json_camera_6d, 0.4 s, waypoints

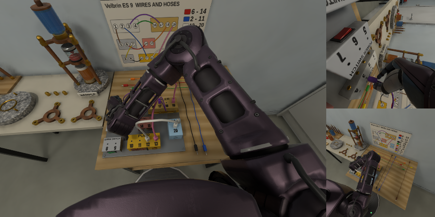R -177 -20 537, 24 -30 92, -95 -26 17, 4, tips 13 28 105, 14 52 106, 5 36 59, -8 34 52, -18 33 47. Base. Head -5 57. Camera 517, 0 -54 -84
{"arm": {"position": [-0.177, -0.020, 0.537], "rotation": [-0.186, 0.918, 0.350, -0.952, -0.257, 0.168], "gripper": 0.004, "thumb": [0.013, 0.028, 0.105], "index": [0.014, 0.052, 0.106], "middle": [0.005, 0.036, 0.059], "ring": [-0.008, 0.034, 0.052], "little": [-0.018, 0.033, 0.047]}, "base": [0.000, 0.000, 0.000], "head": [-0.084, 0.999]}

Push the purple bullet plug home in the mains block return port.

{"arm": {"position": [-0.176, -0.026, 0.531], "rotation": [-0.186, 0.918, 0.351, -0.952, -0.257, 0.168], "gripper": 0.000, "thumb": [0.012, 0.035, 0.105], "index": [0.014, 0.043, 0.105], "middle": [0.005, 0.037, 0.062], "ring": [-0.009, 0.034, 0.056], "little": [-0.017, 0.033, 0.050]}, "base": [0.000, 0.000, 0.000], "head": [-0.086, 0.999]}
